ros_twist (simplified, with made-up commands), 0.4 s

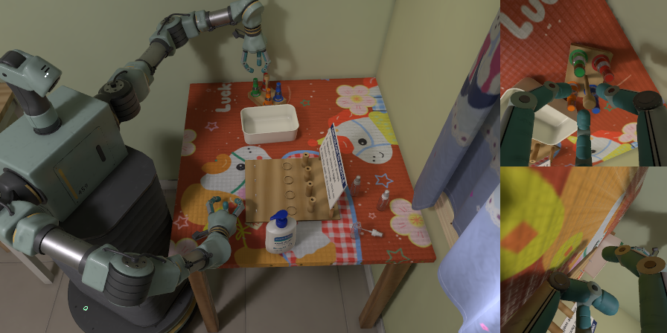R 386 213 22, -36 84 -40, -14 38 92, 48, tips 0 29 103, 30 17 147, -30 17 147. L 223 739 159, 9 3 -100, -32 95 0, 35, tips 0 26 146, 22 -12 147, -22 -12 146. Base. Camera 828 -375 1102, -33 55 -77, 88 48 -3

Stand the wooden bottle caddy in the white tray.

right_twist: {linear: {x: 0.000, y: 0.000, z: 0.000}, angular: {x: 0.00, y: 0.00, z: 0.00}}
right_gripper: {position: 0.048}
right_thumb: {thumb_x: 0.000, thumb_y: 0.000, thumb_z: 0.000}
right_index: {index_x: 0.000, index_y: 0.000, index_z: 0.000}
right_middle: {middle_x: 0.000, middle_y: 0.000, middle_z: 0.000}
left_twist: {linear: {x: 0.065, y: 0.010, z: -0.012}, angular: {x: -0.12, y: 0.13, z: 1.25}}
left_gripper: {position: 0.036}
left_thumb: {thumb_x: 0.000, thumb_y: 0.000, thumb_z: 0.000}
left_index: {index_x: 0.000, index_y: 0.000, index_z: 0.000}
left_middle: {middle_x: 0.000, middle_y: 0.000, middle_z: 0.000}
cmd_vel: {linear: {x: 0.000, y: 0.000}, angular: {z: 0.000}}
